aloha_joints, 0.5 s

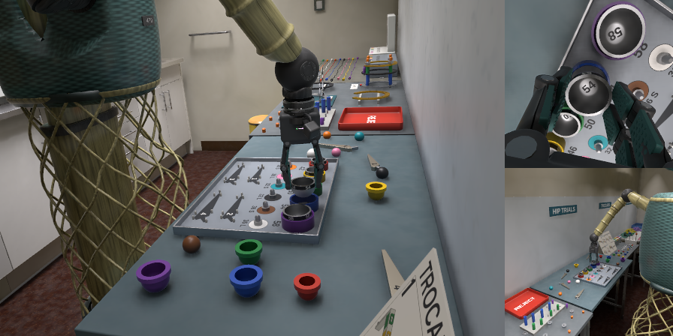R joints 114 33 23 101 -71 -36 121, 717 -313 84, 0 0 -100, -97 -26 0, 50. Torso joints 820. Base. Camera 920 -1125 431, -34 87 -35, 94 33 -9
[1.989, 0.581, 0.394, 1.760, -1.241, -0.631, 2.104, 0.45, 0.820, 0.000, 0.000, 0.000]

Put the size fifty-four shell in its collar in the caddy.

[1.936, 0.563, 0.391, 1.731, -1.258, -0.595, 2.117, 0.36, 0.820, 0.000, 0.000, 0.000]
